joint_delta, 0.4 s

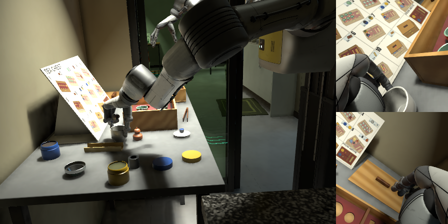R joints 12 133 -31 132 84 -21 48, 487 -492 284, 0 0 -100, 100 0 0, 104, tips 9 -10 133, 25 112 135, 7 113 135, -11 113 131. L joints 70 54 -98 105 20 -28 74, 666 93 43, 14 -11 -98, -77 62 -17, 35, tips 13 -14 134, 16 -83 135, 7 -47 76, -11 -43 68. Torso joints 705. Base. Camera 489 986 372, 0 -95 -30, -100 1 -5

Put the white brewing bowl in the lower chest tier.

R501501499500500501500500t500500500i500500500r500500500 L570527488553567478489485t501482498i501517498m500500495r500499495 B500500500
